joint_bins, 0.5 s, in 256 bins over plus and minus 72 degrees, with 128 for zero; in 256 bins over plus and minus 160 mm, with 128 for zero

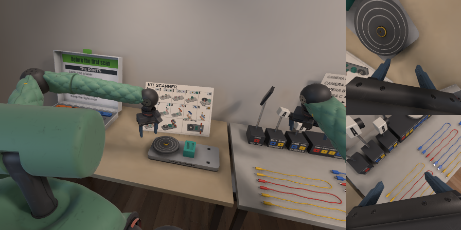R joints 116 85 -90 107 -108 101 -135, 653 -710 255, 32 -35 -88, -53 -84 14, 110. L joints 108 30 -99 115 101 -86 -58, 651 -6 102, 6 4 -100, -63 78 -1, 67. Torso joints 479. Base. Camera -105 -267 679, 85 16 -50, 21 -98 6

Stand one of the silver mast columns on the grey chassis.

128 128 128 128 128 128 128 255 132 143 119 129 119 122 136 155 128 128 128 128
